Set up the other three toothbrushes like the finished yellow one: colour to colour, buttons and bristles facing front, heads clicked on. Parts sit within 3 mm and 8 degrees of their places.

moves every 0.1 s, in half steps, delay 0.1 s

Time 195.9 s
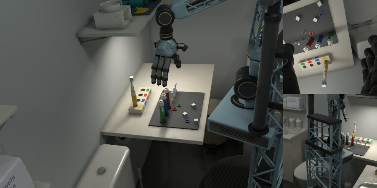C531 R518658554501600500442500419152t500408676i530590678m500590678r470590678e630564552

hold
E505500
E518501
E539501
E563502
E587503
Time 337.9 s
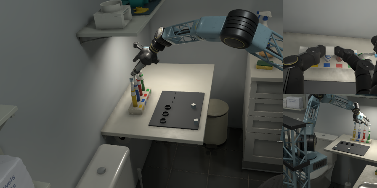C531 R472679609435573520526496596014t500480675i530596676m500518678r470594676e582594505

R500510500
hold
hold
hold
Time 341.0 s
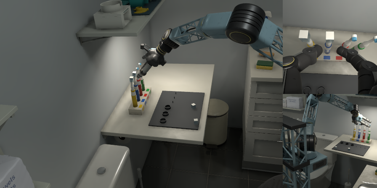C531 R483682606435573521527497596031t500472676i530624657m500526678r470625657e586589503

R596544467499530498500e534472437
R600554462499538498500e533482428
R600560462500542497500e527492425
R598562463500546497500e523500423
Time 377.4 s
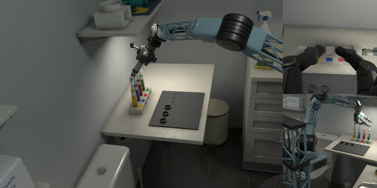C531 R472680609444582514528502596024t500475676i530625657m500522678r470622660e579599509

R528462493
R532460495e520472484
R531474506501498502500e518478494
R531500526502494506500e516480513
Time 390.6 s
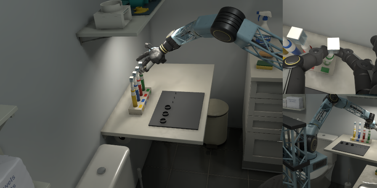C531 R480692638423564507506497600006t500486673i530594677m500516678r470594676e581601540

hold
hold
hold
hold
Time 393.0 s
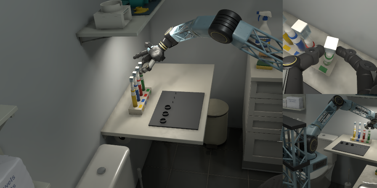C531 R480693639425564484476496597022t500477676i530620661m500522678r470622659e581607552

R497500505498462501500i500503497r500502498
R498502504498464501500
R499500506498466501500i500502498
R500500503500470500500i500504497r500504497
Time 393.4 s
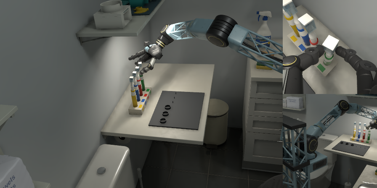C531 R479693639432564465451497587023t500476676i530622660m500522678r470622660e582617565

R500500503500478500500
Ri500502498r500504496
R500498500r500501499
hold
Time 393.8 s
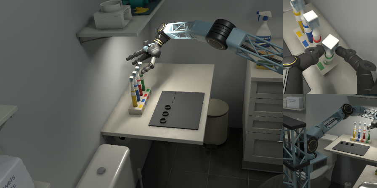C531 R479693639437565456440497580023t500476676i530625657m500522678r470625656e583625574

Rt500503500m500497500
Rt500505500m500495500
hold
Rt500505500m500495500
Rt500505500m500495500
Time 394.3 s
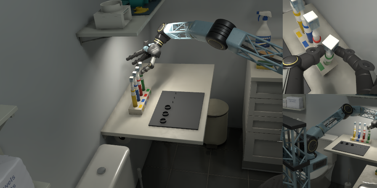C531 R479693639437564456441497580016t500480676i530625657m500519678r470625657e583625574

Rt500503499m500495498
Rt500513494i500495504m500479490r500494505
Rt500521489i500493506m500467482r500493506
Rt500524488i500493506m500465480r500493506
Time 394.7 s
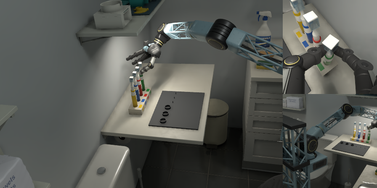C531 R479693639437564456441497580011t500482676i530624657m500516678r470624657e583625574

Rt500524488i500492506m500464480r500492506
Ri500492506m500463479r500492506
Rt500525488i500492506m500462479r500492506
Rt500525487i500492505m500461478r500492505
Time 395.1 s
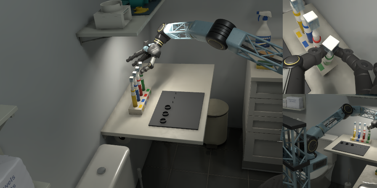C531 R479693639437564456441497580008t500483675i530614665m500515677r470614665e583625574

Rt500526487i500492505m500460477r500492505
Rt500527486i500492505m500459476r500492505
R500502500t500528485i500492505m500458474r500492505
R500510500t500529485i500493504m500457474r500493504
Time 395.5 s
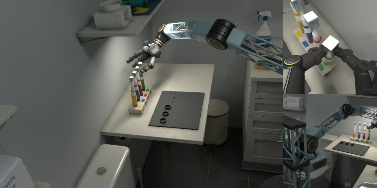C531 R479693639437564456441497580008t500483675i530605671m500515677r470605671e583625574

R501518502t500529484i500496502m500456472r500496502
R502524503t500533482i500498501m500452468
R501530504499500498500t500536478i500498501m500448462r500498500
R499536506t500536478m500447461r500498501
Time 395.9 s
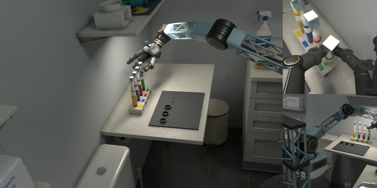C531 R479693639437564456440496580008t500484674i530599675m500515677r470599675e583625574

R501538507r500497501
R501538507r500497501
hold
hold
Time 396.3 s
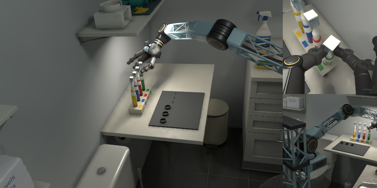C531 R479693640436563456440496580008t500484674i530598675m500515677r470596676e584626575

R501538504499506496500e489510486
R500538503499514496500e487494474
R500538500499516496500e490486467
R500538500499516496500
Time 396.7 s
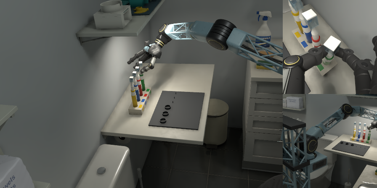C531 R480693640434563458444496583007t500485674i530598676m500516677r470594676e583624573

R498538501499516496500
R498538501499518496500
R501538502499518496500
R500538500499518496500
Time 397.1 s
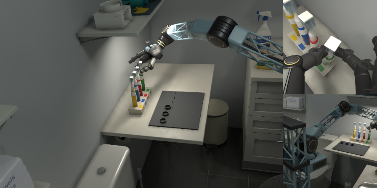C531 R480693640430563466453496588007t500485673i530598676m500516677r470594676e582619567

R500538500499516496500
R500538500499516496500
R500538500498518494500
R500538500498518494500
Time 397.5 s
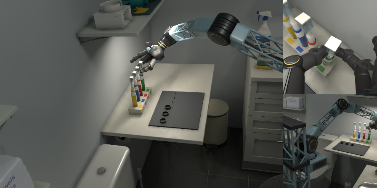C531 R480693640426562474463495593007t500486673i530598676m500516677r470594676e582614562

R499538498499518496500
R499538498499518496500e488498471
R499538498498518494500e488500471
R499538498498516494500e489502476
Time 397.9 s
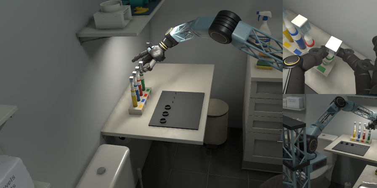C531 R480693640424563483474495596007t500486673i530598676m500517677r470594676e582610556

hold
R498538501498506497500
hold
hold
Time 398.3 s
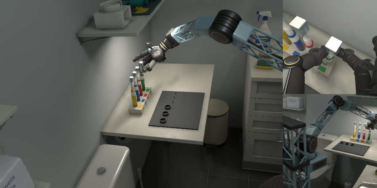C531 R480693640423563488481495598007t500486673i530598676m500517677r470594676e581608552

hold
R497538500498506494500
R499538498496510495500
R499538498496514495500
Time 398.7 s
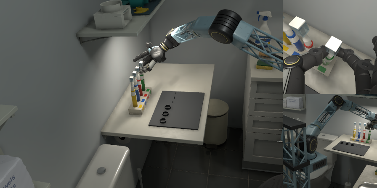C531 R480693639423563489482495598007t500486673i530598676m500517677r470594676e581608552

R499536498496514495500
R498532497
R498528497
R496520498
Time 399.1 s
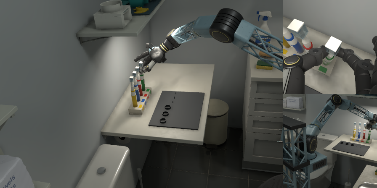C531 R480693639423563494489496599007t500486673i530598676m500517677r470594676e581605548

R496514495498500497500
R496508495499496498500
R499504498499494498500
R498504501499490498500
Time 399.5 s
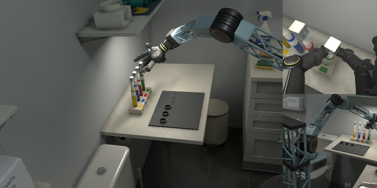C531 R480693638423563494488496599007t500486673i530598676m500516677r470594676e581605548

R498504501499486498500
R500504503499482498500e495522527
R500504503499482498500
R500504503497484500500
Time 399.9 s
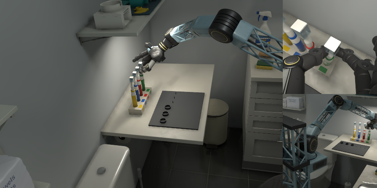C531 R479693638424564487479496598007t500486673i530598676m500516677r470594676e581607552

R501504502497486500500
R501504502500490500500
R500504500500496500500
hold
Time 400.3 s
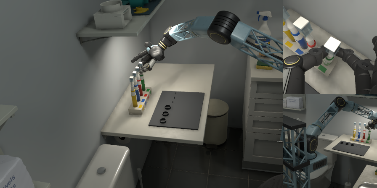C531 R480693639426564479470497595007t500486673i530598676m500516677r470594676e581610557

hold
hold
R500502500t500526486m500456473
R500500500t500509496m500483493
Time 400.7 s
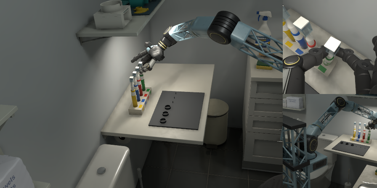C531 R479693639426564479470497595007t500486673i530598676m500516677r470594676e581610557

Rt500499500m500499500
Rm500501500
hold
Rt500500499
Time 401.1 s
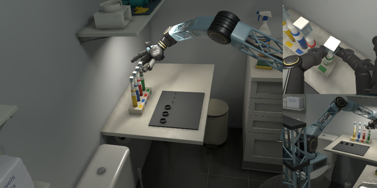C531 R479693639426564479470497595011t500484673i530598676m500518678r470594676e581610557

Rt500498500m500501500
Rt500493501i500509495m500505500r500510495
Rt500490502i500516491m500506500r500517491
R503500500500502500500t500490502i500516490r500517491
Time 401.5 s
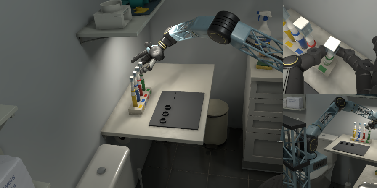C531 R479693639426564479470497595015t500482673i530599675m500520678r470596676e581610557

R514498502500516500500t500494502i500513491m500502500r500516490
R528498506500532500500t500498501i500507495r500514489
R542494508500530500500i500508494r500512491e508458453
R547494511500522500500i500506495
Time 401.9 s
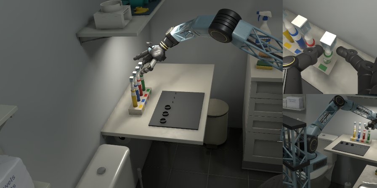C531 R482693639424564487481497598028t500473675i530613666m500525678r470616664e582606552

R541494513i500506495
R529494508i500505496r500501499
R515496506
R505500503i500504496
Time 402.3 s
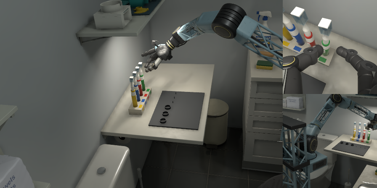C531 R490691642423564494490497599028t500474675i530620661m500525678r470624658e585600549

Ri500504497
Ri500504496
R499498498502502499500t500501500i500503497m500499500
R498486491501508494500t500502500i500501499m500496499
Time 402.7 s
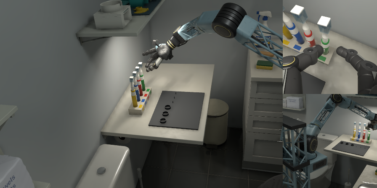C531 R491691642423564494490497599028t500474675i530623658m500525678r470624657e585600549

R495472484500516490500t500508498i500495504m500487496r500495504
R494460477501528482500t500501500i500501500m500499500r500501500
R492456473500538474500t500506498i500497503m500491497r500497503e488482405
R488454471499540473500t500497501i500503498m500506502r500503498e481496405
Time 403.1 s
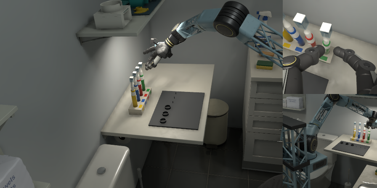C531 R491687640428569503501498600016t500478675i530622659m500517676r470622659e585596540

R489460476499536476500m500505502e481506421
R492466483499526483500e485508446
R494472487499518488500
R497484492
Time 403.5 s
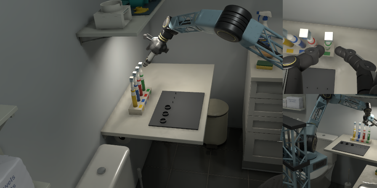C531 R489679635443580518525497597023t500476675i530624658m500522678r470624658e582596525

hold
hold
hold
hold
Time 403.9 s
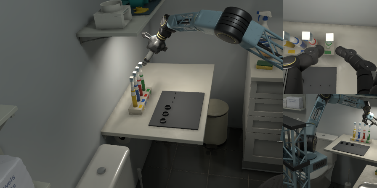C531 R489677635445582519529497596024t500475676i530624658m500523678r470624658e581596522

hold
R490504503
R478510507
R470514511
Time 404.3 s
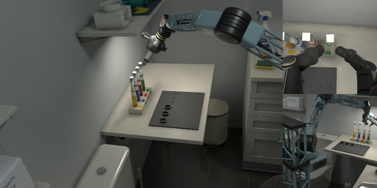C531 R487677635445582519529497596024t500475676i530624658m500523678r470624658e581597523

R471514512
R475510507500500500500
R479508506
R490506503
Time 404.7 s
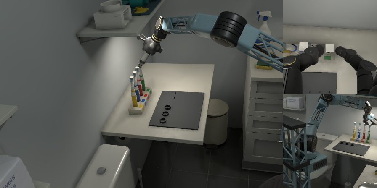C531 R482680636446582519529497596024t500475676i530624658m500523678r470624658e578602526

R497502502
hold
Rt500501500m500498500
Rt500504500m500495500
hold
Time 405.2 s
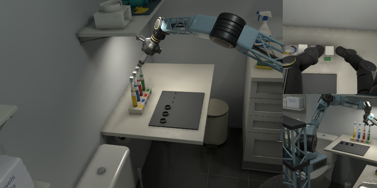C531 R481680637446582519529496596024t500475676i530624658m500523678r470624658e578603527

Rt500504500m500495500
Rt500500501m500498499
Rt500502499i500499500m500494498r500499500
R500498500t500505498i500495504m500491496r500495505
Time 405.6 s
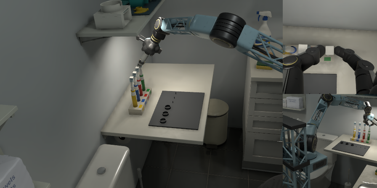C531 R481680637446582519529496596017t500478676i530624658m500519678r470624658e578603527

R500496500i500491507m500492497r500491507
R500494500t500506498i500492506m500492497r500491507
Ri500494504r500492506
Ri500498501r500492505
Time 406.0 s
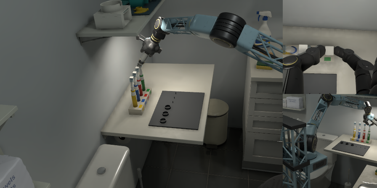C531 R481680637446582519529496596015t500479675i530611668m500517677r470615665e578602527

Rr500492505
Ri500503498r500494504
Rr500492504
R502502503491498502500
